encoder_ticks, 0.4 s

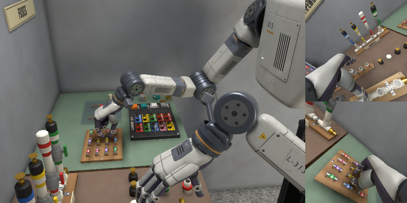R joints 27 16 -25 88 11 -73 25, 629 -173 48, 0 0 -100, 100 0 0, 5, tips 15 32 124, 15 61 125, 6 44 74, -10 40 66, -22 40 59. L joints 16 53 -11 130 42 -89 37, 472 298 204, 0 0 -100, -100 0 0, 96, tips 15 12 123, 21 -106 124, 4 -106 125, -13 -107 122, -28 -104 102. Torso joints 751. Base. Camera 557 707 629, -10 -88 -46, -99 11 0
2360,2229,1762,3054,2168,1216,2329,5,15,32,124,15,61,125,6,44,74,-10,40,66,-22,40,59,2225,2655,1924,3530,2521,1039,2472,96,15,12,123,21,-106,124,4,-106,125,-13,-107,122,-28,-104,102,751,0,0,2048

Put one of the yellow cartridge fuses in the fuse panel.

2349,2226,1760,3039,2157,1238,2336,6,15,32,125,15,62,125,6,43,74,-10,40,66,-21,40,59,2225,2655,1923,3531,2521,1039,2472,96,15,12,123,21,-106,124,4,-106,125,-13,-107,122,-28,-104,102,751,0,0,2048
